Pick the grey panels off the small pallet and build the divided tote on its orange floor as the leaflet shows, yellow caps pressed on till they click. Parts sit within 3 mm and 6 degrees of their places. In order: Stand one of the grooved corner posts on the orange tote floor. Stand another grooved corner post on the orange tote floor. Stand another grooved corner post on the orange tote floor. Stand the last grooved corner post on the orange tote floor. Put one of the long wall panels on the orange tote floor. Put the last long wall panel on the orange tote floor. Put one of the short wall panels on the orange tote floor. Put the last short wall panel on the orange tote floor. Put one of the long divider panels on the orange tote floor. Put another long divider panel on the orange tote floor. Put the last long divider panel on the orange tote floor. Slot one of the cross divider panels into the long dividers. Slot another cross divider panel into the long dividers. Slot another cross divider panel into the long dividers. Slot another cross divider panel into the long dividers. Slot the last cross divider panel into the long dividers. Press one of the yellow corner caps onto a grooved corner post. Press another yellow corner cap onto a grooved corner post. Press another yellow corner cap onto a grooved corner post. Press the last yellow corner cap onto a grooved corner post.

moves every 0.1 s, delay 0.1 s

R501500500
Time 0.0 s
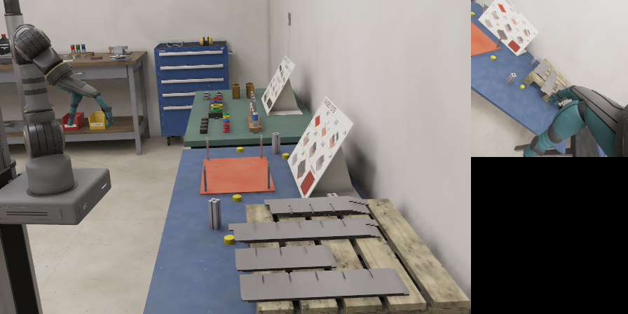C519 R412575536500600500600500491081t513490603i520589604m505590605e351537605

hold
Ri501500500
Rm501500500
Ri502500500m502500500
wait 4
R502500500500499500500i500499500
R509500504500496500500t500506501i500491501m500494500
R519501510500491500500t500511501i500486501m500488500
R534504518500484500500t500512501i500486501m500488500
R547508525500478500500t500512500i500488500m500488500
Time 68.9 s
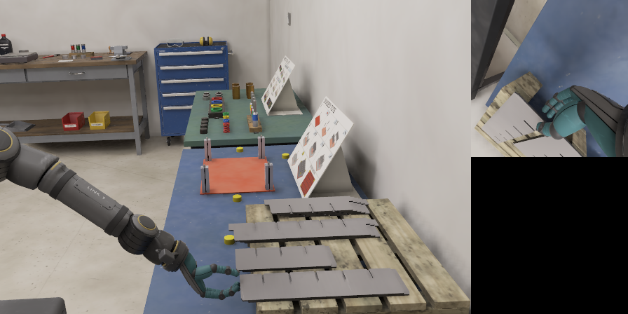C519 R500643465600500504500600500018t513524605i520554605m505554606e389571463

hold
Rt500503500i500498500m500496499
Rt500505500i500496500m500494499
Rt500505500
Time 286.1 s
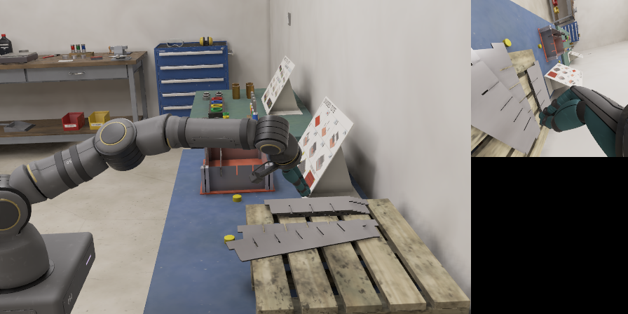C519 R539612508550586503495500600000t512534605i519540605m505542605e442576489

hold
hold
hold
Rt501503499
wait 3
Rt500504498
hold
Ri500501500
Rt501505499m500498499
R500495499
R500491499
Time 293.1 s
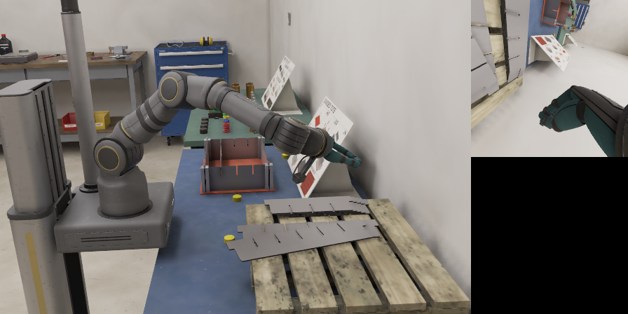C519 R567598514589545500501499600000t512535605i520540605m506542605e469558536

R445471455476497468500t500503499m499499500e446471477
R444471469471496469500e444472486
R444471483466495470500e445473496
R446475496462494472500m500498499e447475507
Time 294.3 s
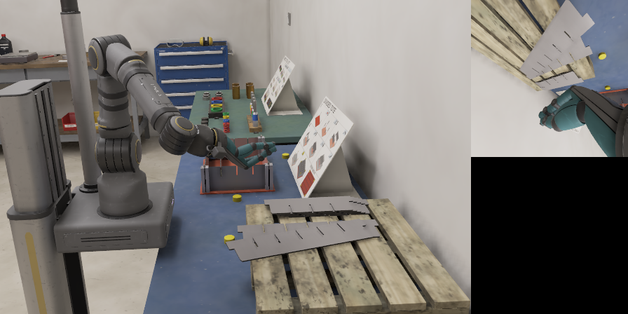C519 R516589509594479527510593536000t512535605i520541605m505542605e428536545

R448537484475498504500
R447534480479500506500
R449529480483502506500e501499510
R454525482487503506500t500504499e503499508
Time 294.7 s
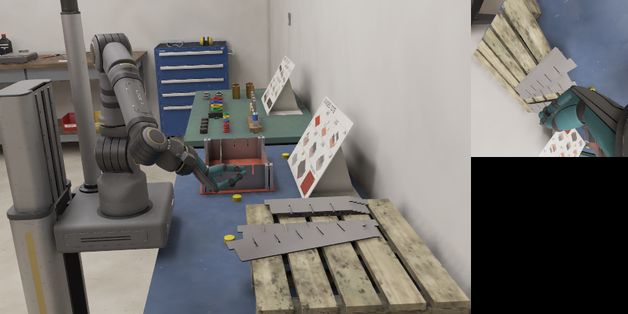C519 R499601504595492532505599511000t512535605i520541605m505542605e427535549

R461520485490503505500
R469515489493502504500
R479510493495502503500t500503499
R488506496
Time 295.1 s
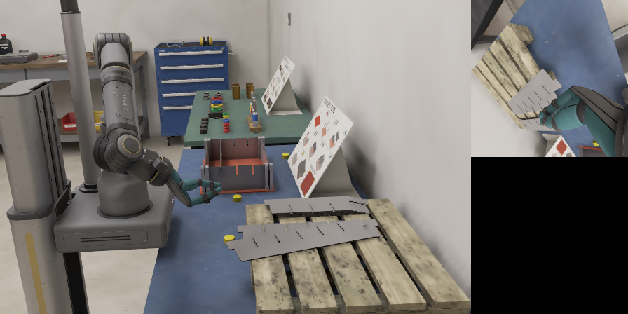C519 R488607500596499529501600501000t512535605i520541605m505542605e428535550

hold
hold
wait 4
R502500501
hold
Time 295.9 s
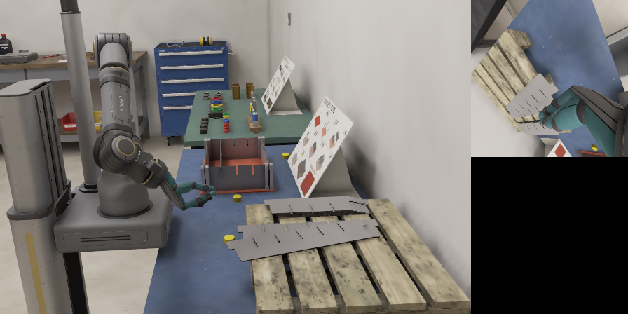C519 R486608499596500528500600500000t512535605i520541605m505542605e428535551

hold
hold
Rt500504499
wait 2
Rt500503499
R501502500m500499499
R501510500t500500499i500503501m500502500
R501522500t500493500i501508501m500508500
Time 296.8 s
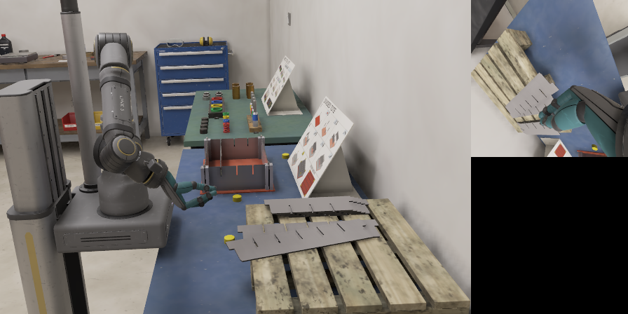C519 R487608500596500528500600500000t512535605i520541605m505542605e428535551

R500538499t500489500i500509500m500511500
R500548500i500511500m500510500
R500547500
R501538501i500507499e479512460
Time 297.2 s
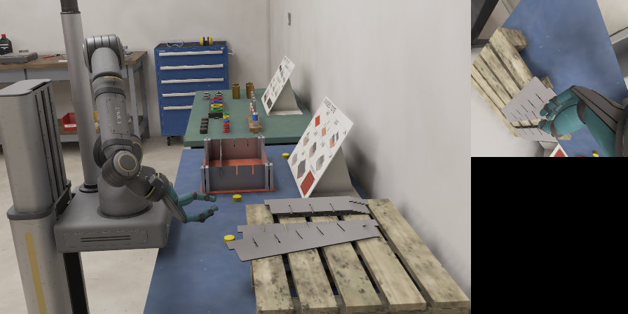C519 R487617499596499529500600500011t512526605i520548606m505552605e423536541

R501524501t501499500e486509475
hold
hold
hold
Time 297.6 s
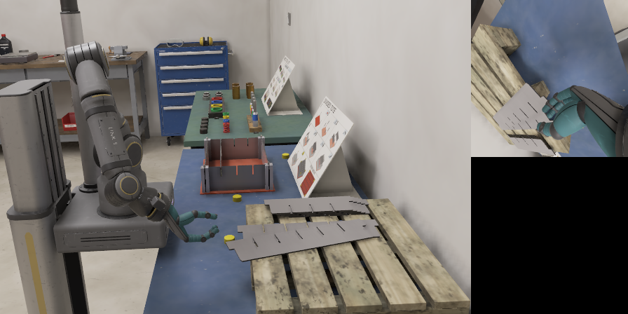C519 R487627500596500529500600500018t512524604i520555605m505554605e417539531

hold
R501508500
R502517500
R504528501
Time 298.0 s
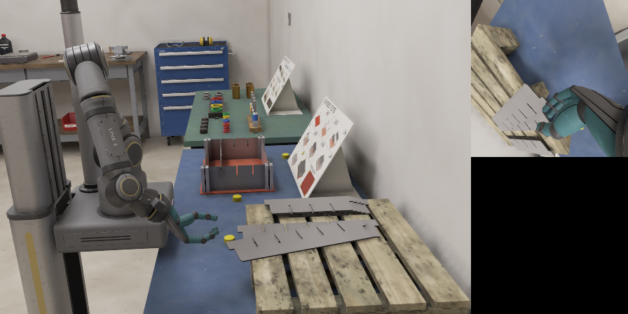C519 R487629500596500528500600500018t513524604i520555605m505554605e417540530

R505534501
R508534502
R510529503
R514519505
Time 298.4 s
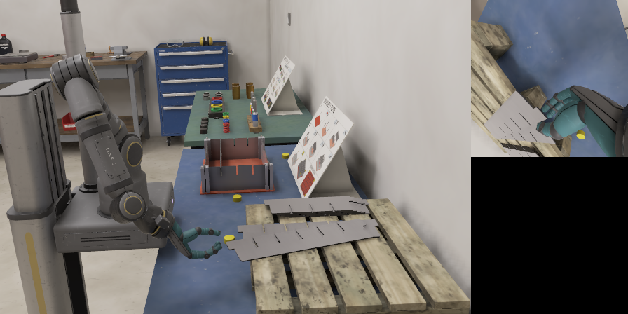C519 R488639500596499529500600500018t513524604i520555605m505554605e413545520

R516510506
R516504505
R515501504
R510500503
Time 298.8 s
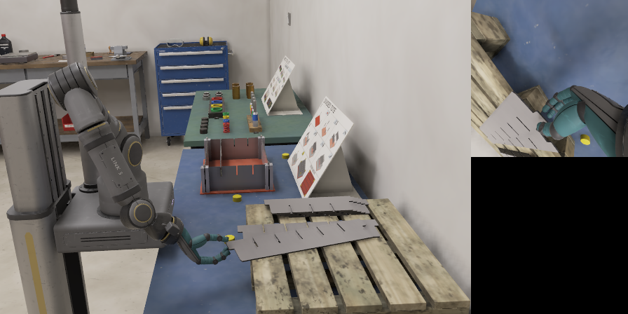C519 R493643502596500529500600500018t513524604i520555605m505554605e413549514

hold
hold
Rt500503500i500499500m500497500
R501500500t500505500i500497500m500495500
Rt500505500
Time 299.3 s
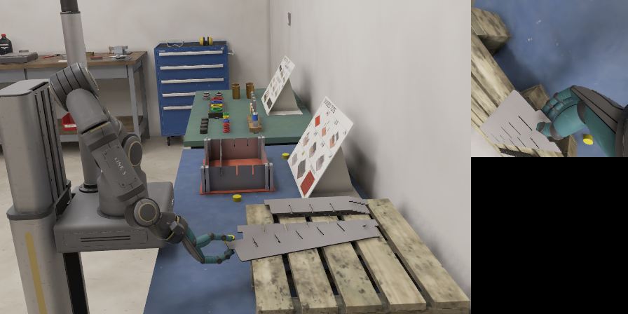C519 R495643502596500529500600500017t513524604i520555605m505554605e414550513

Rt500505500i500496500m500495500
Rt500505500i500496500m500495500
Rt500505500m500495500
Rt500505500i500496500m500495500
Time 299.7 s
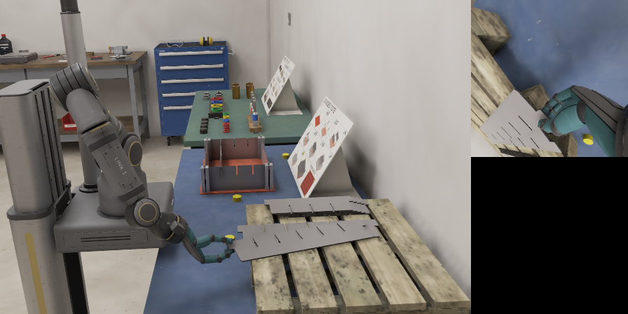C519 R495643502596500528500600500005t513531605i520550605m505547606e414550513

Rt500505500i500496501m500500499
Rt500500499i500496500m500500499
Ri500495500
Rt500506498i499497499m500496499
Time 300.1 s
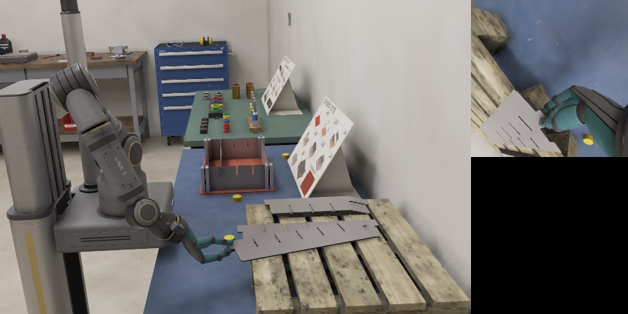C519 R495643502596500528500600500001t513533605i520547606m505547606e414550513

Rt501513497i499496498m500494498
Rt502518494i498494497m499492497
Rt502518493i498493497m499491496
Ri498491497
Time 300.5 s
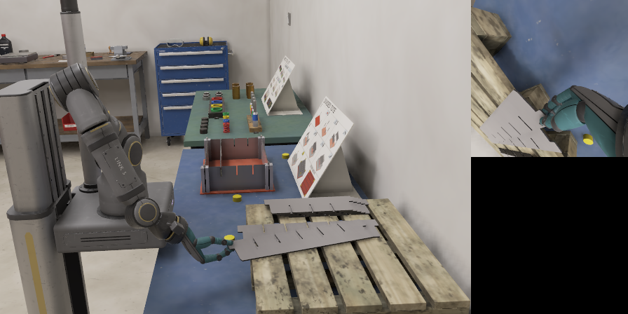C519 R495643502596500528500600500000t513535605i520546606m505546606e414550513

hold
Ri498491496
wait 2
R499499503500497500500
R497499505500494500500
R496498507502492500500
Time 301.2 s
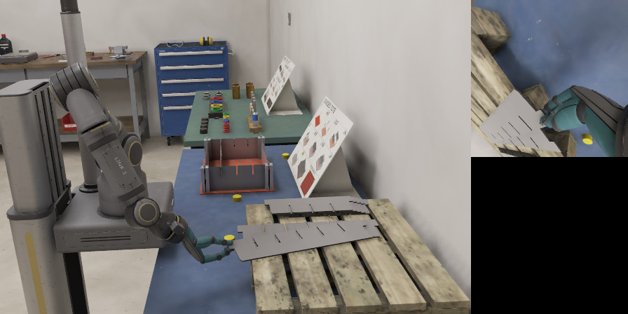C519 R495643503595500530500600500000t513535605i520546605m505546606e414550513

R496496507505493501500
R497492504511496504500
R499487502518501507500
R501484499525504510500
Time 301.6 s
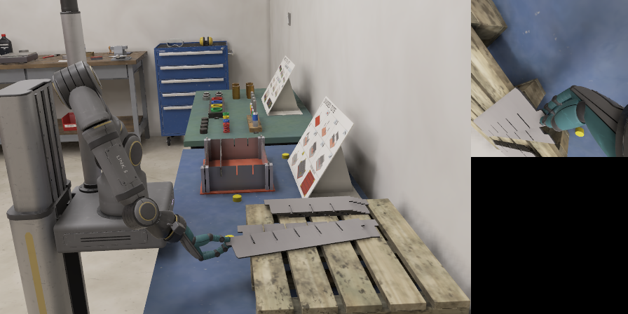C519 R493641505593500536498600507000t513535604i520546605m505546606e416549514

R502481496529505511500
R502481494531505511500e506501498
R503482492532505510500
R503483490532504510500
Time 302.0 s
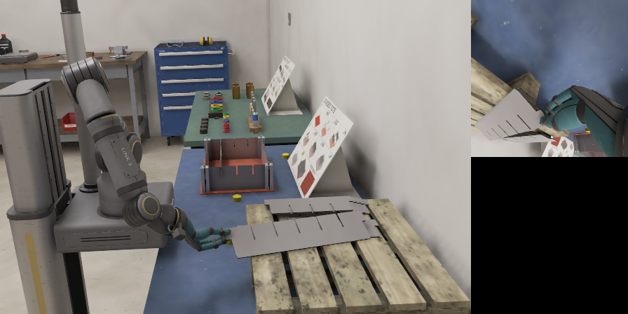C519 R494635503595500531488592538000t513535604i520546605m505546606e420547516

R504484489533502510500
R504485487533500510500
R505487486533500510500
R505489484532500510500
